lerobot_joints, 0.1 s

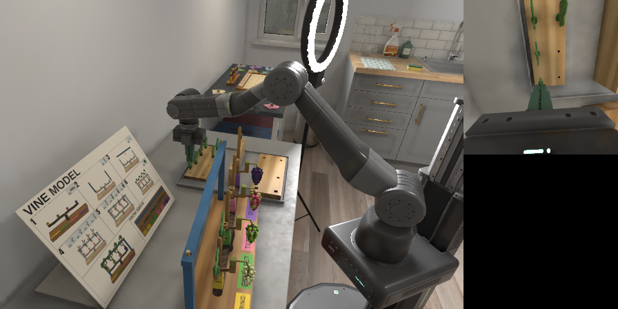R joints 45 60 44 0 76 79, 499 -532 87, 0 0 -100, -82 57 0, 2. Torso joints 408. Base. Camera 742 434 692, -34 -79 -51, -93 37 4
{"j1.pos": 45.0, "j2.pos": 59.9, "j3.pos": 44.1, "j4.pos": 0.0, "j5.pos": 76.0, "j6.pos": 79.4, "grip.pos": 1, "t1.pos": 408.0, "forward.pos": 0.0, "left.pos": 0.0, "turn_left.pos": 0.0}

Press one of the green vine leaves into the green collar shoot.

{"j1.pos": 43.3, "j2.pos": 55.3, "j3.pos": 45.8, "j4.pos": 0.0, "j5.pos": 78.8, "j6.pos": 80.7, "grip.pos": 0, "t1.pos": 408.1, "forward.pos": -0.2, "left.pos": 0.0, "turn_left.pos": 0.0}
